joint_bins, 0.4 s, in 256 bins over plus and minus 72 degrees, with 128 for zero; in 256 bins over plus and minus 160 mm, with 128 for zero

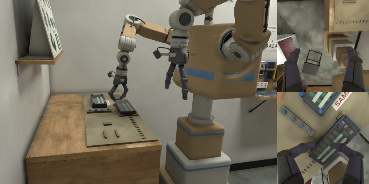R joints 109 12 -124 101 -64 7 -43, 400 -191 69, 8 -12 -99, -79 -62 1, 39, tips 0 -30 131, 0 26 131. L joints 140 40 -112 136 -71 33 -86, 280 255 233, 0 0 -100, 0 -100 0, 126, tips 0 75 146, 0 -74 147. Torso joints 501. Base. Camera 608 942 413, -26 -93 -25, -96 26 4

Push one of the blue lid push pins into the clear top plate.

129 128 121 119 142 128 69 50 128 133 128 128 123 128 128 128 128 128 128 128 128 255 128 128 128 128 128 128 128 128 128 128
